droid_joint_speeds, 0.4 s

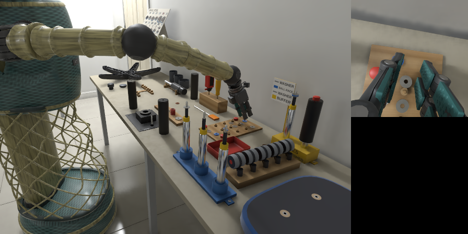R joints 94 14 60 60 97 42 24, 1036 -5 72, 41 18 -89, 40 -91 0, 29. Torso joints 601. Base. Camera 755 -1141 561, -6 91 -42, 100 6 0

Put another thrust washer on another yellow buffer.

[-0.01, -0.01, 0.00, -0.02, 0.00, 0.00, -0.01, 0.74, 0.000, 0.000, 0.000, 0.000]
